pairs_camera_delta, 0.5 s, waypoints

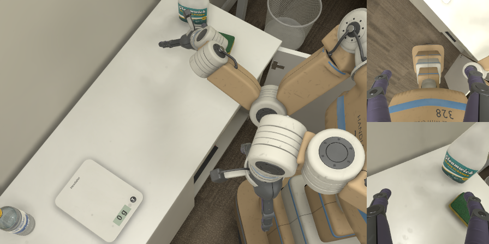R 1 -271 1328, -30 -27 91, 89 -42 17, 126, tips 0 -74 146, 0 74 147. L 133 119 789, 3 37 93, -20 -91 37, 126, tips 0 75 146, 0 -74 147. Camera 1996, -3 -37 -93

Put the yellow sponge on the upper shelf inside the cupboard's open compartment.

R: position x=+13 y=+61 z=+7 rotation rx=+6.9 ry=-5.8 rz=-7.4 thumb thumb_x=+0 thumb_y=+0 thumb_z=+0 index index_x=+0 index_y=+0 index_z=+0 | L: position x=+0 y=+0 z=+0 rotation rx=+0.0 ry=-0.1 rz=+0.0
